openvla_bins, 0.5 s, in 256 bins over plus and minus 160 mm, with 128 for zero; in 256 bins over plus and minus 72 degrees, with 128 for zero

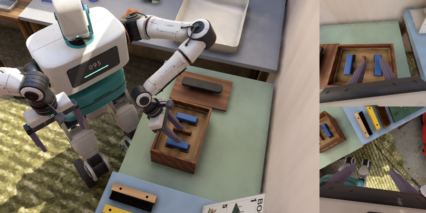R -317 97 984, 2 58 81, -80 50 -34, 128. L 77 110 1216, 55 56 62, -18 80 -57, 50. Base. Camera 1190, -2 -58 -81

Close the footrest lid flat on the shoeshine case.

128 128 128 128 128 128 255 147 81 151 126 89 87 151 128 128 128
